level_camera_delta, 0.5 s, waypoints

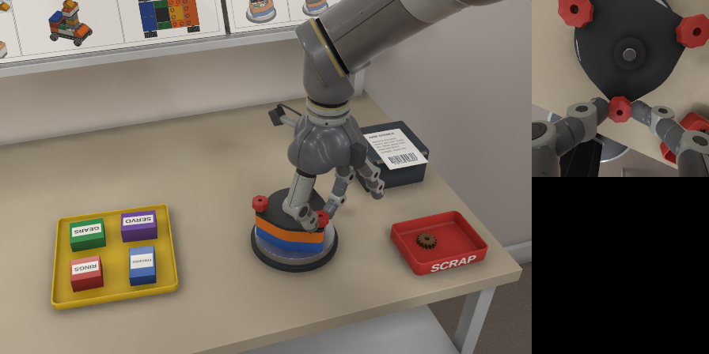R 86 610 696, 0 100 0, 71 0 71, 19, tips 0 -23 175, 30 101 174, 0 19 178, -30 104 172. Base. Camera 1514, 0 61 79, 100 0 0

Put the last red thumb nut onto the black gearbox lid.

R499499501500622501485t500510497i500495502m500486495r500492504 B500500500
